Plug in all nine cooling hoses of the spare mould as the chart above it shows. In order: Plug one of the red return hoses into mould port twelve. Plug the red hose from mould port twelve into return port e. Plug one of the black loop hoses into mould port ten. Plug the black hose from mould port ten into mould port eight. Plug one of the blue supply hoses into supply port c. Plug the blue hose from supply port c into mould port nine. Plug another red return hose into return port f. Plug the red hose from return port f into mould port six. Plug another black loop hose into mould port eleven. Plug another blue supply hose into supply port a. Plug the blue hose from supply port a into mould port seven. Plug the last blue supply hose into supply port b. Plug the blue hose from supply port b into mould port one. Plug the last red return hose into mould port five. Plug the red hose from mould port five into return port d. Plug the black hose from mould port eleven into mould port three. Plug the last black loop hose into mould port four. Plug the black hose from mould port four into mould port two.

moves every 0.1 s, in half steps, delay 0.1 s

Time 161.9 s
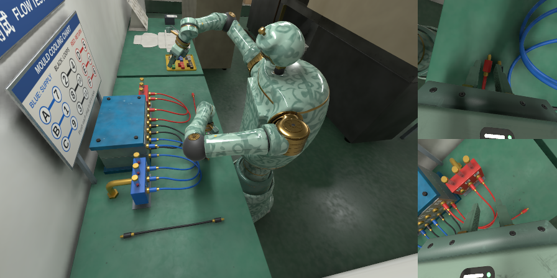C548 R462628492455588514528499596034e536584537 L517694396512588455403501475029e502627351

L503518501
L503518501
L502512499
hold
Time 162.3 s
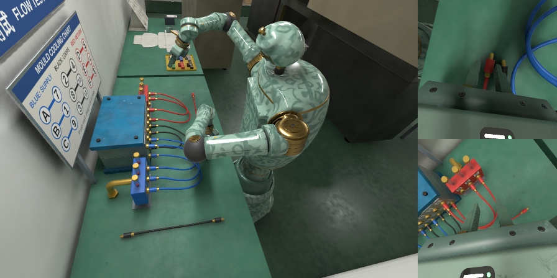C548 R462628492455588514528499596034e536584537 L518698396512588455403500474029e503630352

hold
hold
L500500500500500500471
hold
hold
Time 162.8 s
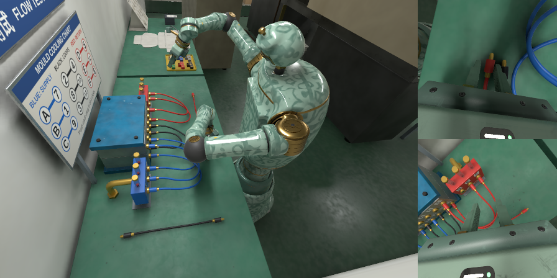C548 R462628492455588514528499596034e536584537 L518698396512589455403500474017e503630352

hold
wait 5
L501500502
hold
L500500500
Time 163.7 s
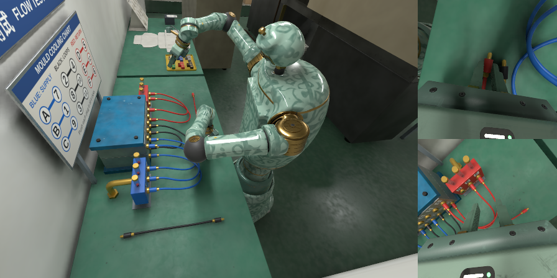C548 R462628492455588514528499596034e536584537 L518698396512589455403500474017e503630352

hold
L500496500500502500500
L502478499500510500500
L502456499500520500500e493468504
L500432500500528500500e490448506
L500418500500534500500e490430511
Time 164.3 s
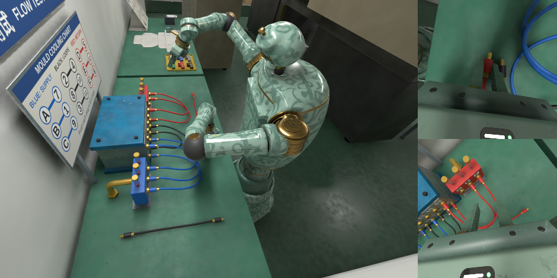C548 R462628492455588514528499596034e536584537 L518694396509589455402500482017e502627352

L495414503498538501500e492422514
L489418509497540499500
L476428522499538498500
L462436530500538500500
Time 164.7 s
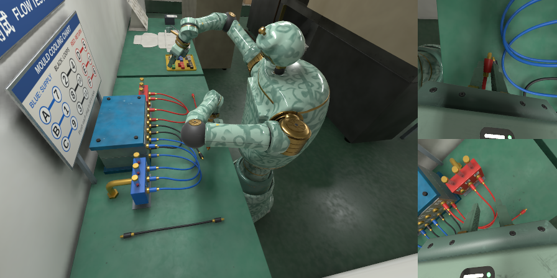C548 R462628492455588514528499596034e536584537 L516677397496589454400500508017e500612355

L452446540500538500500
L444450546500540500500
L442454548500538500500
L440458547501538502500
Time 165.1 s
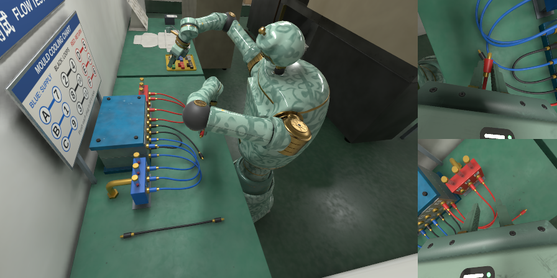C548 R462628492455588514528499596034e536584537 L507665405484589456407501536017e502598361

L436466545501540502500
L435472543501540502500
L431480541501540502500e505490516
L427488541501540502500e501502513
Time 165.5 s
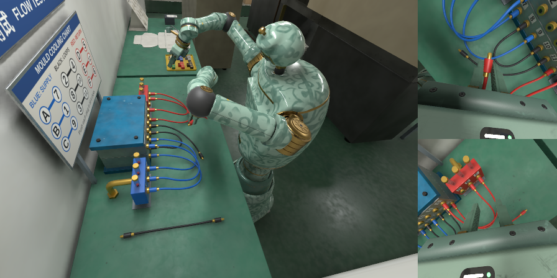C548 R462628492455588514528499596034e536584537 L493657415472588462420501560017e504589366

L424500540503538501500
L423508539503538501500
L422512537501540502500
L423516536501540502500
